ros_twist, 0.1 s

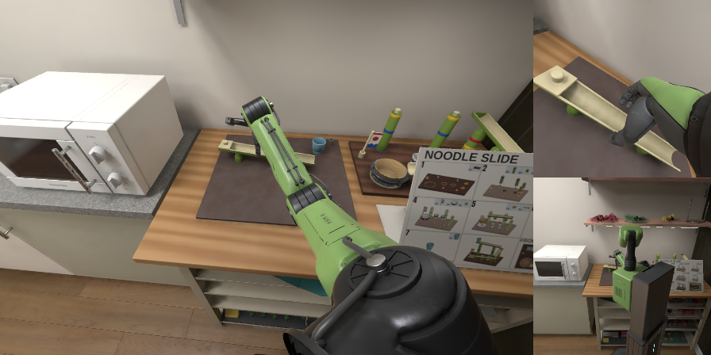R 626 -455 81, 0 0 -100, 63 -77 0, 61, tips 15 8 124, 24 85 125, 6 84 125, -10 40 66. Base. Head -40 45. Camera 112 -52 574, 54 -45 -70, -64 -77 0

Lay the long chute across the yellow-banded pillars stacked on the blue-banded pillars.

twist: {linear: {x: -0.001, y: 0.000, z: -0.042}, angular: {x: 0.00, y: 0.00, z: 0.00}}
gripper: {position: 0.061}
thumb: {thumb_x: 0.000, thumb_y: 0.000, thumb_z: 0.000}
index: {index_x: 0.000, index_y: 0.000, index_z: 0.000}
middle: {middle_x: 0.000, middle_y: 0.000, middle_z: 0.000}
ring: {ring_x: 0.000, ring_y: 0.000, ring_z: 0.000}
cmd_vel: {linear: {x: 0.000, y: 0.000}, angular: {z: 0.00}}
head: {pan: 0.00, tilt: 0.00}
